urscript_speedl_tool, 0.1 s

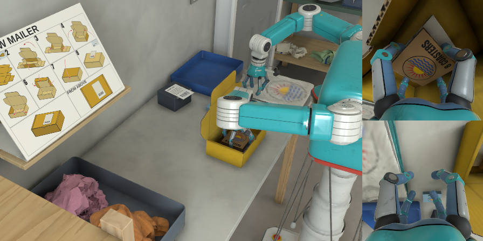R 331 936 1515, 1 100 -1, -98 1 -21, 50, tips 0 -32 123, 32 0 123, 0 32 123, -32 0 123. L 236 1034 1286, 1 100 6, -53 5 -85, 90, tips 0 53 123, 52 0 123, 0 -50 123, -50 0 124. Base. Camera 1868, 1 59 81, 100 -1 0

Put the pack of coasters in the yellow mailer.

speedl(in_tool([0.000, 0.000, 0.000, 0.00, 0.00, 0.00]), a=5) # right
rq_move(154) # right
set_thumb([0.000, 0.000, 0.000]) # right
set_index([0.000, 0.000, 0.000]) # right
set_middle([0.000, 0.000, 0.000]) # right
set_ring([0.000, 0.000, 0.000]) # right
speedl(in_tool([0.000, 0.000, 0.000, 0.00, 0.00, 0.00]), a=5) # left
rq_move(72) # left
set_thumb([0.000, 0.041, 0.000]) # left
set_index([0.056, -0.010, 0.000]) # left
set_middle([0.000, -0.056, 0.000]) # left
set_ring([-0.056, -0.010, 0.000]) # left
set_base([0.000, 0.000, 0.00])
